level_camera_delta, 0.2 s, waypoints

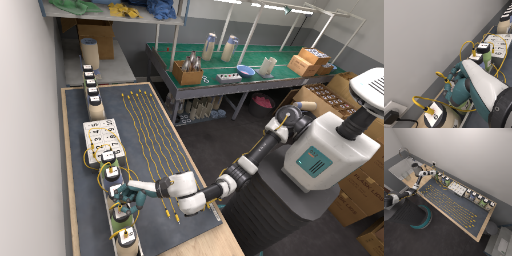R -97 649 259, -54 54 -64, -76 0 65, 1, tips 17 36 106, 19 58 107, 7 45 62, -10 43 56, -22 42 51. Base. Camera 870, 15 68 71, 98 -21 0

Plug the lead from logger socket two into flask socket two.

R499501500501500501499t502509495i502492495m500500500r500500500l500500500 B500500500
